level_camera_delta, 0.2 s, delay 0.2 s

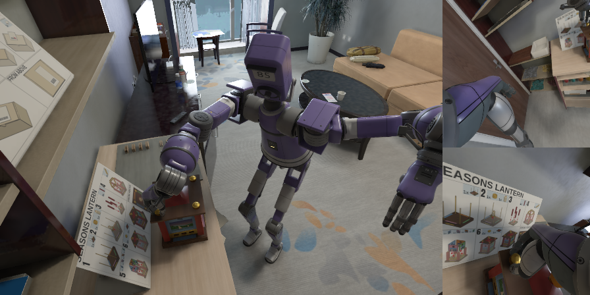R -248 683 494, 4 100 -3, -83 4 55, 17, tips 11 30 124, 25 60 125, 6 64 125, -10 43 56. L 426 525 371, 0 100 0, 66 0 75, 96, tips 15 12 123, 21 -106 124, 4 -106 125, -13 -107 122. Base. Camera 893, -3 63 77, 100 4 0

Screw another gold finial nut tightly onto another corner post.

R500500502500501500504t499498500i500501500m500503500r500499501 L500500501 B500500500
